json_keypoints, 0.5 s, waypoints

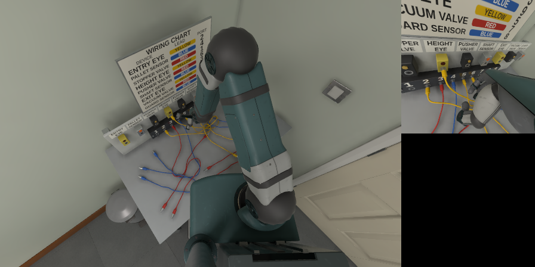R 474 227 171, -16 37 -92, 96 -14 -22, 13, tips 17 27 106, 17 67 107, 7 43 74. Camera 5 172 941, 47 -1 -88, -2 -100 0
{"arm": {"points": [492.9, 183.5, 280.7, 457.9, 229.6, 174.3, 489.5, 225.1, 167.0], "thumb": [17.3, 27.3, 106.0], "index": [17.3, 67.0, 107.5], "middle": [6.6, 43.2, 73.8]}}

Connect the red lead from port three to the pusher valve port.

{"arm": {"points": [449.5, 191.6, 278.8, 444.3, 184.8, 158.0, 473.7, 199.2, 160.4], "thumb": [16.7, 27.6, 105.9], "index": [17.3, 67.3, 107.8], "middle": [6.6, 43.3, 74.0]}}
